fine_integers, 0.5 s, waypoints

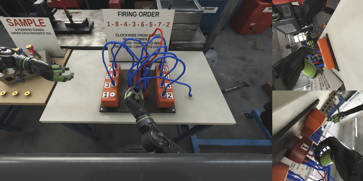R 372 -3 988, 97 -26 -4, 26 97 1, 7, tips 11 36 123, 22 58 126, 7 58 126, -10 42 56, -22 41 51. L 471 341 1001, 55 -67 -50, 77 64 0, 40, tips 15 -19 125, 24 -74 125, 6 -74 126, -10 -40 66, -22 -40 59. Base. Head 0 57. Camera 90 5 1428, 54 0 -84, 0 -100 0
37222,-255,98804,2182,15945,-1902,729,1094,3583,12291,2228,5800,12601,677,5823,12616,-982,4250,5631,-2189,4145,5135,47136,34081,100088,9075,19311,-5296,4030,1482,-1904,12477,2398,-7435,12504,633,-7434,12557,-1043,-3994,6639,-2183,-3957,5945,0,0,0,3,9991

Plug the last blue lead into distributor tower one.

37188,-155,99567,2124,16186,-2113,0,2129,7780,9780,1882,3220,11333,389,3291,11091,-998,4191,5663,-2120,4071,5202,47297,34031,100043,9072,19308,-5297,4020,1470,-1925,12475,2397,-7474,12529,631,-7447,12559,-1052,-4007,6639,-2165,-3954,5945,0,0,0,-1,9990
